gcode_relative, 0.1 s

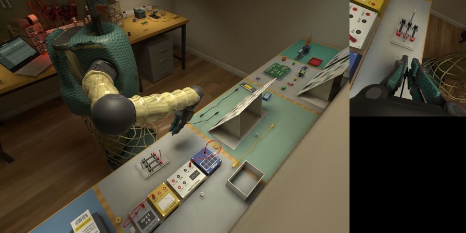R 470 -342 129, -44 -32 -84, -70 70 11, 11. Base. Camera 548 -955 893, -8 68 -73, 100 8 -3

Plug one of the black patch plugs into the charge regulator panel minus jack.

G91 G1 X-5.0 Y-9.5 Z5.5 A0.1 B-2.5 C-3.1 S0.0
